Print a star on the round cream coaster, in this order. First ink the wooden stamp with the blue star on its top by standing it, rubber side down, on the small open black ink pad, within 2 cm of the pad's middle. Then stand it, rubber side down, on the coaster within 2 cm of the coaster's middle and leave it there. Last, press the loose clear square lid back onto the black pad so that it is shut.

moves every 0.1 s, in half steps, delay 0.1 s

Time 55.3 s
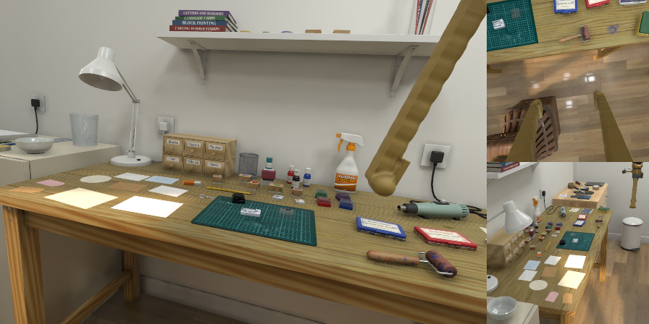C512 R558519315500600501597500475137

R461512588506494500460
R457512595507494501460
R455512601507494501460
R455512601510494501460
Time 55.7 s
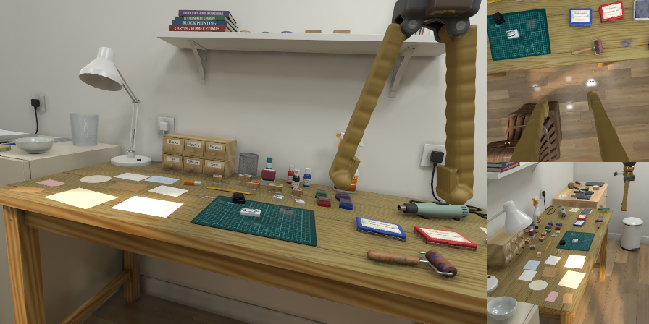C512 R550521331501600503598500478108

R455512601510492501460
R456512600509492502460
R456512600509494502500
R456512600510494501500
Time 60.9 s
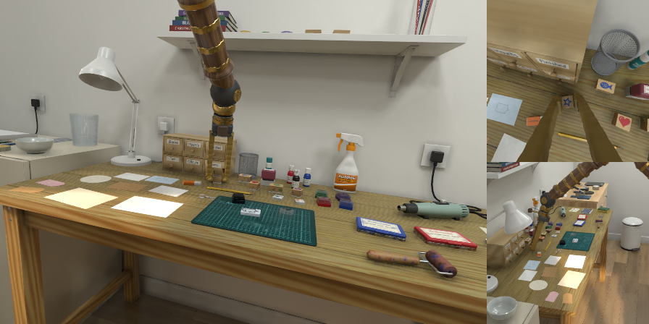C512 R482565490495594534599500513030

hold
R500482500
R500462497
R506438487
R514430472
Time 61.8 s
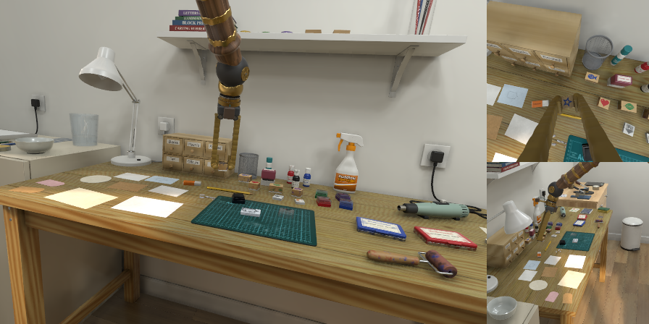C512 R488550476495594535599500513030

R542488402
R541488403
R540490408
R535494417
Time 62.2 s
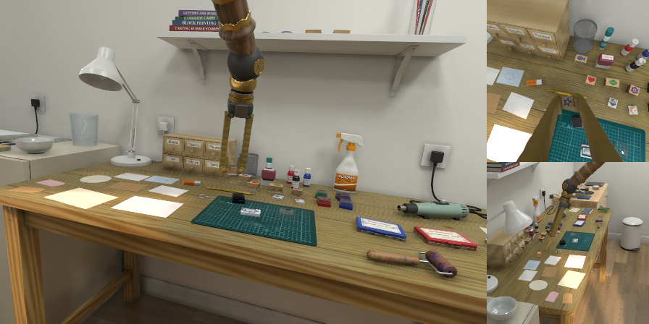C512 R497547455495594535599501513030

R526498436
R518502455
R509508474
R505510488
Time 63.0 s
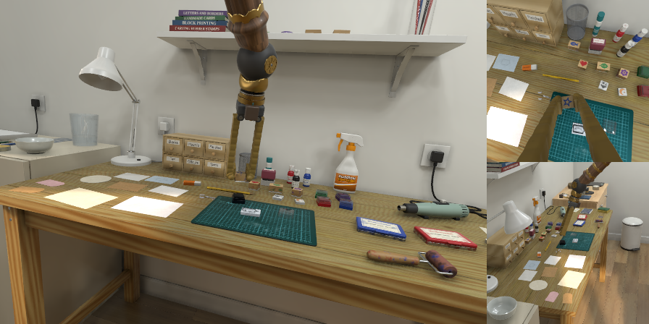C512 R502549442495594534599500513030

hold
R500516500
R500534497
R500544497
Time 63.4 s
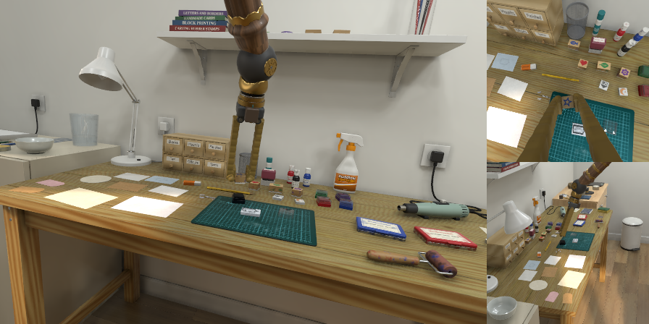C512 R503551442495594533599500513030

R500542497
R501534498
R500520500501500498513
hold
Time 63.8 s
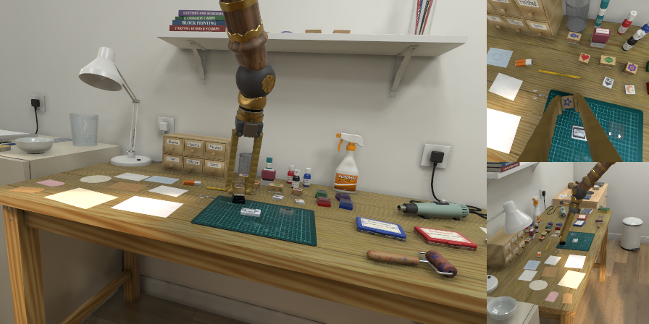C512 R503559441495594534599501513030

R500500500500500500519
hold
hold
hold
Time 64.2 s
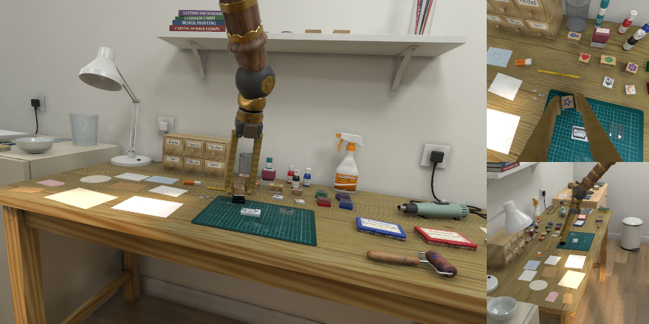C512 R503559441495594534599500513037

hold
hold
hold
hold
R500500500500500500472
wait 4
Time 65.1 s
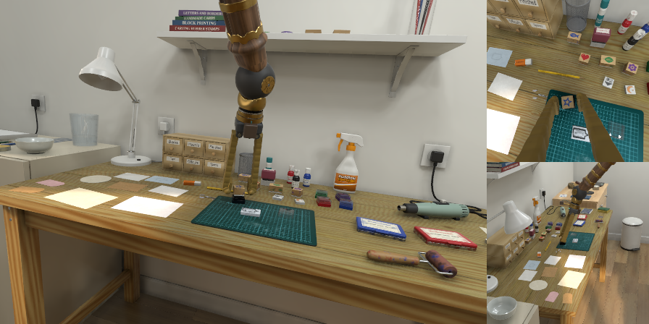C512 R503559441495594534599500513049

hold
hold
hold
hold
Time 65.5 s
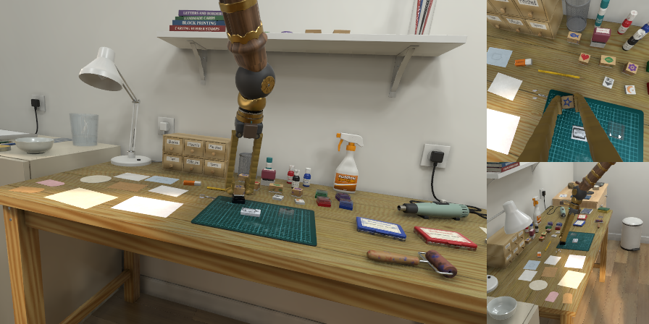C512 R503559441495594534599500513031

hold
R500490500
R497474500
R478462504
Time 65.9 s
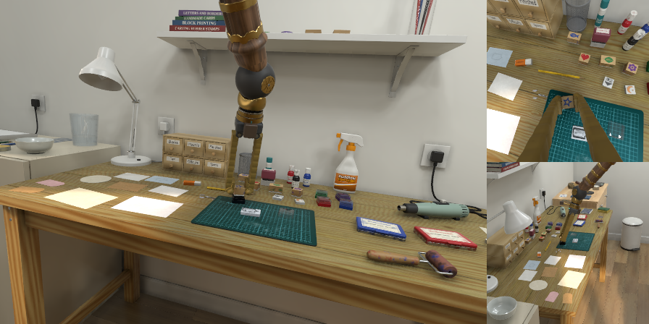C512 R503559441495594534599500513030

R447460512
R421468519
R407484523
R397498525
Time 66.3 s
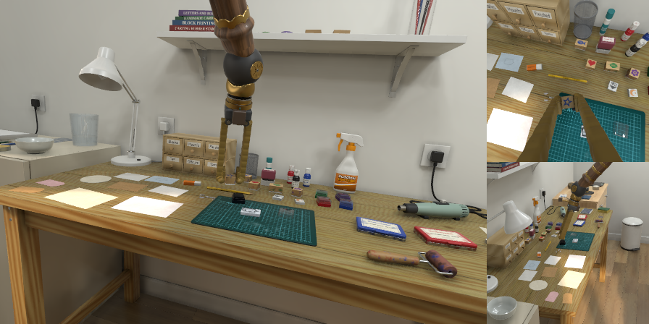C512 R493551444496594534599500513032

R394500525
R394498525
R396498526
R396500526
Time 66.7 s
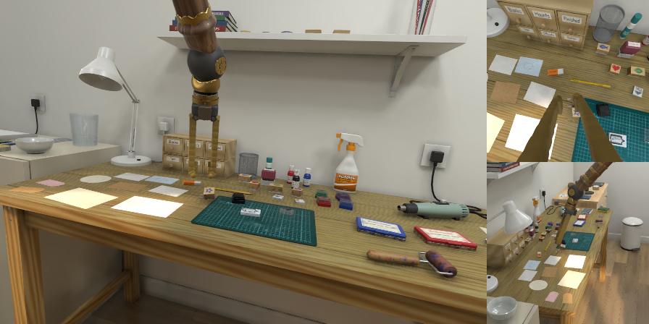C512 R470551449496594534599499513026

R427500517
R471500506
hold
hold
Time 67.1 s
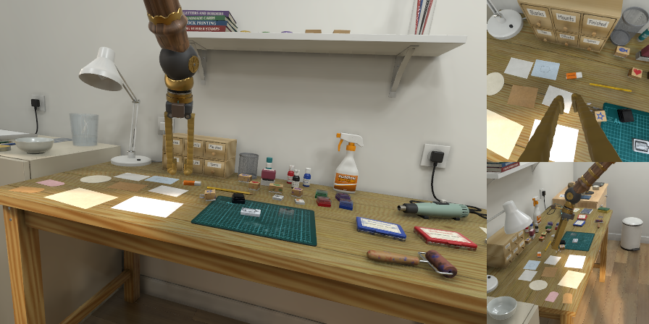C512 R455551452496594534599499513022

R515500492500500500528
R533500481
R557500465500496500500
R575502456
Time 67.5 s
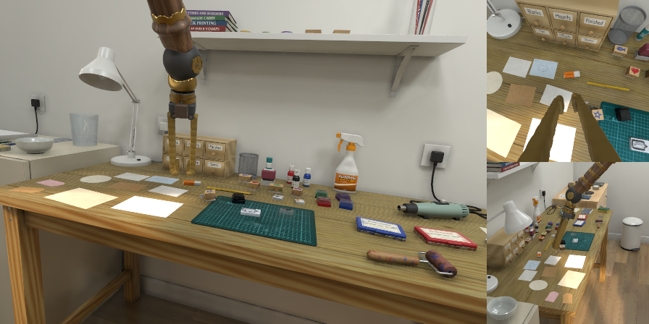C512 R458551451496594534599500513022

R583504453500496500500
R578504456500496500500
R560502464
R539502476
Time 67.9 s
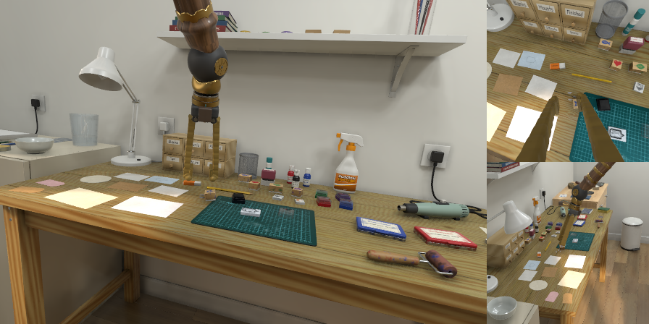C512 R475552441494594534599500516050

R523500486498498499500
R512500492
R507500495
R504500498
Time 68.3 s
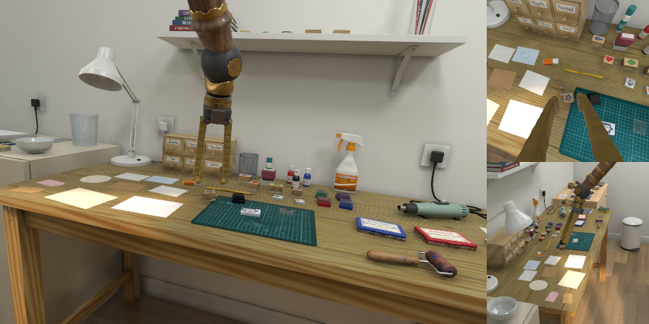C512 R481552438494594534598500517050

hold
R501500498
hold
hold
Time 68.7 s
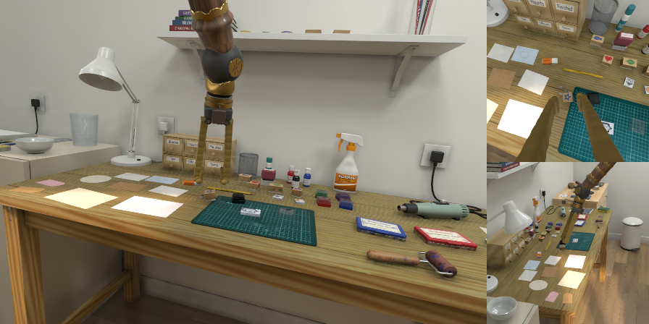C512 R482552437494594534598500517050

R497508503501504496500
R498518506501506490500
R496530510502508486500
R497538513502508483500
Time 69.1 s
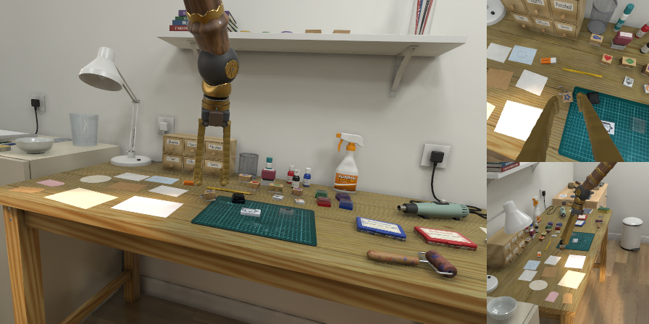C512 R482554438498594534599497515050

R495542515502506489500
R498538514501502496488
R501528511
R502518507
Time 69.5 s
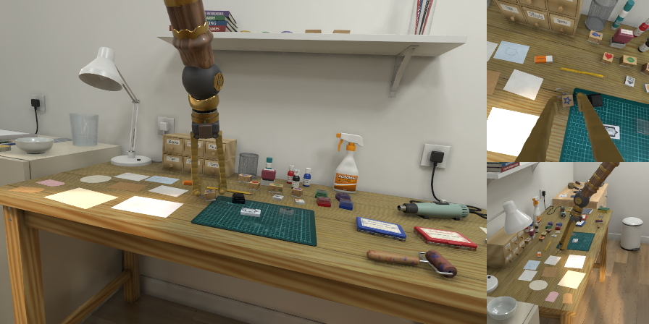C512 R481562441506594535599489511050

hold
hold
hold
R500500500501500498484
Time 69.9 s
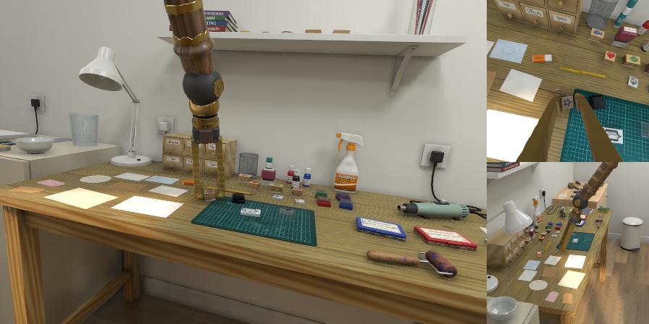C512 R481565442506594535599489511038

hold
hold
hold
hold
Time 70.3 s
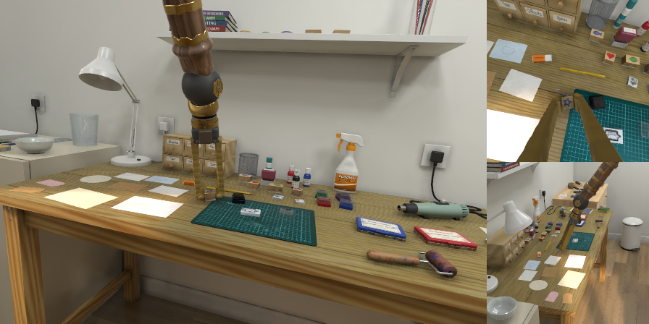C512 R481565442507593535599488511031

hold
hold
hold
R500482500
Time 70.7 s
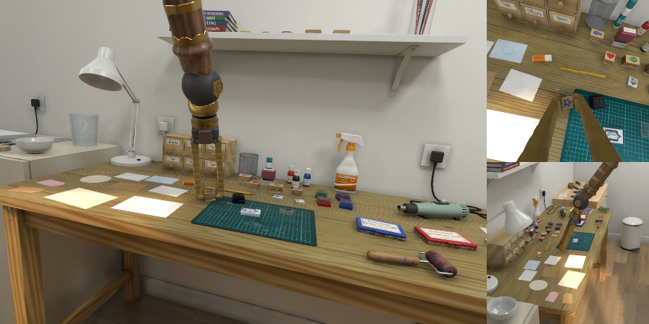C512 R481565442507593535599488511030

R497464500
R486442504
R469434508499500502500
R440450517499500504500
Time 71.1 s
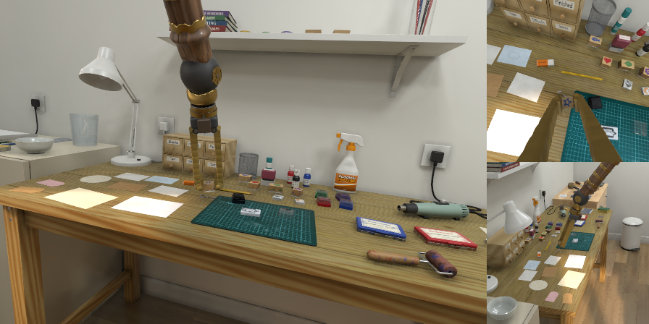C512 R479556442507593535599488511030

R413478525
R400494530500500503500
R397496530500500506500
R399500529
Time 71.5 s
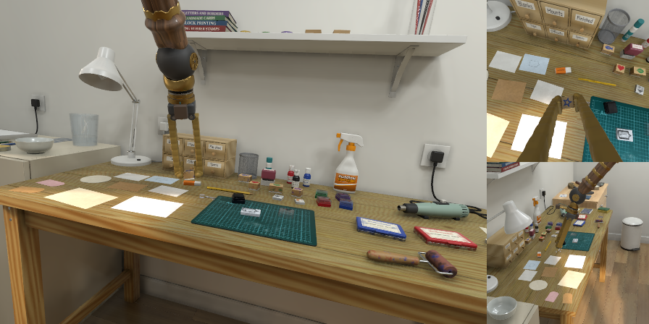C512 R461551448506594535599490511030

R399500529500498506500
R400500530
R400500530500500506500
R400500530500500506500
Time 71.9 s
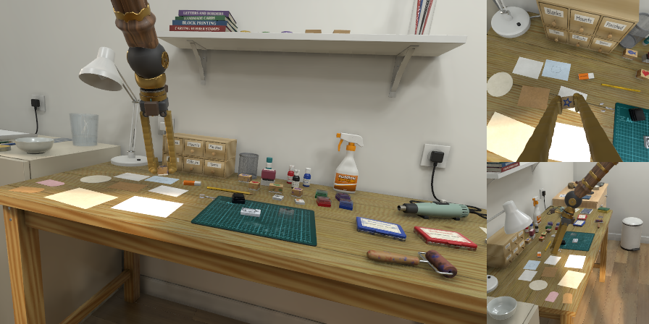C512 R442551453504594535599492511030

R397498530500500506500
R399498529500498506500
R400498530500498506500
R400500530500500506500
